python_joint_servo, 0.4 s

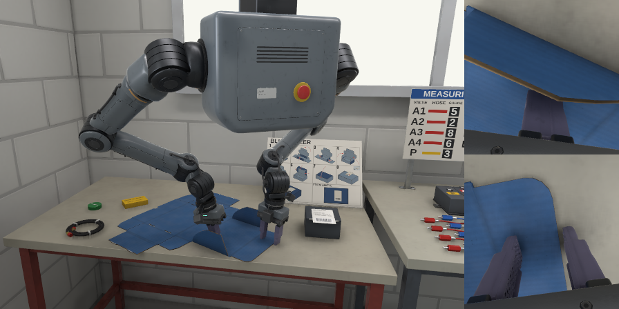R joints 55 21 -128 118 -54 -56 57, 136 -97 17, 7 5 -100, -84 -54 -9, 45. L joints 50 36 -114 115 -38 -41 103, 192 78 17, -2 -25 -97, 71 68 -19, 0. Torso joints 572. Base. Camera -825 394 599, 91 -33 -26, -34 -94 0
right.servo_j([0.955, 0.358, -2.229, 2.062, -0.935, -0.983, 0.998])
right.gripper.move(0.045)
left.servo_j([0.879, 0.629, -1.992, 2.007, -0.667, -0.713, 1.793])
left.gripper.move(0.000)
torso.move(0.572)
base.move(0.000, 0.000, 0.000)

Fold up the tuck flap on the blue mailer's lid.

right.servo_j([0.955, 0.348, -2.211, 2.032, -0.934, -0.958, 0.982])
left.servo_j([0.859, 0.631, -2.010, 1.984, -0.626, -0.717, 1.756])
